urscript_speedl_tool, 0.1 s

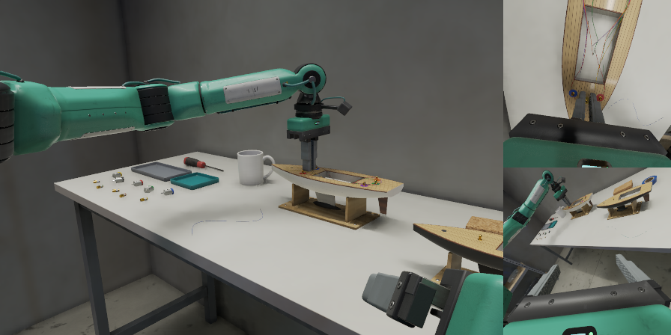R 133 178 233, -1 43 90, 89 42 -19, 110. L 131 244 951, 0 100 0, -72 0 -70, 8. Camera 1153, -1 25 97, 100 4 0

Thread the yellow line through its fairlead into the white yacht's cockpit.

speedl(in_tool([0.000, 0.000, 0.000, 0.00, 0.00, 0.00]), a=5) # right
rq_move(0) # right
speedl(in_tool([0.001, -0.003, -0.005, 0.00, 0.00, 0.00]), a=5) # left
rq_move(243) # left
